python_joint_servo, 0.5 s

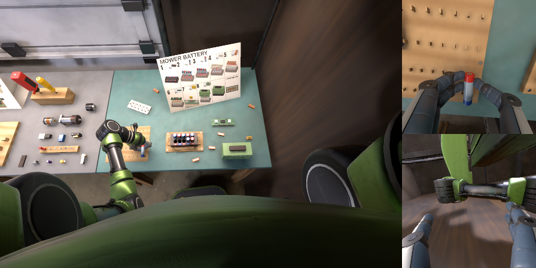R joints 0 -60 99 2 109 0, 0 -226 1275, -13 -2 99, -99 3 -13, 126, tips 0 -75 146, 12 74 147, -12 74 147. L joints 18 -4 89 37 -100 69, 407 260 889, 1 0 -100, -9 -100 0, 12, tips 0 15 144, 12 -15 146, -12 -14 146. Torso joints 814. Base. Head -7 68. Camera 87 -6 1794, 37 -4 -93, -12 -99 0
right.servo_j([0.000, -1.046, 1.721, 0.032, 1.901, 0.004])
right.gripper.move(0.126)
right.move_thumb(0.000, -0.075, 0.146)
right.move_index(0.012, 0.074, 0.147)
right.move_middle(-0.012, 0.074, 0.147)
left.servo_j([0.316, -0.070, 1.558, 0.643, -1.753, 1.199])
left.gripper.move(0.012)
left.move_thumb(0.000, 0.015, 0.144)
left.move_index(0.012, -0.015, 0.146)
left.move_middle(-0.012, -0.014, 0.146)
torso.move(0.814)
base.move(0.000, 0.000, 0.000)
head.move(-0.120, 1.191)

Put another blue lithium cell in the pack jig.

left.servo_j([0.235, -0.256, 1.790, 0.882, -1.629, 0.909])
left.gripper.move(0.000)
left.move_thumb(0.000, 0.004, 0.139)
left.move_index(0.012, -0.004, 0.142)
left.move_middle(-0.012, 0.000, 0.141)
head.move(-0.121, 1.189)
